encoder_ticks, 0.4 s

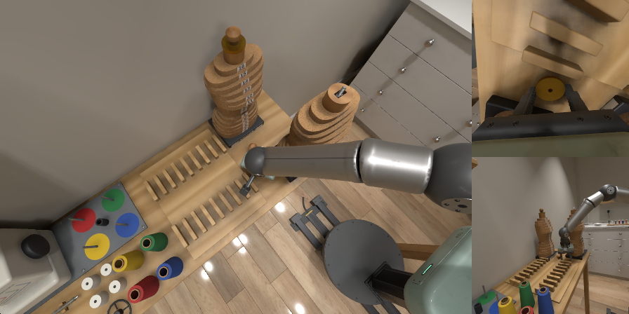R joints -23 66 8 68 -26 49 108, 635 259 8, 9 -19 -98, 89 45 0, 55. Torso joints 543. Base. Camera 505 450 756, 28 -19 -94, -61 -79 -2
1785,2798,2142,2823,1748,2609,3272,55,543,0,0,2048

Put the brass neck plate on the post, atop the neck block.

1783,2713,2159,2858,1757,2658,3257,45,542,0,0,2048
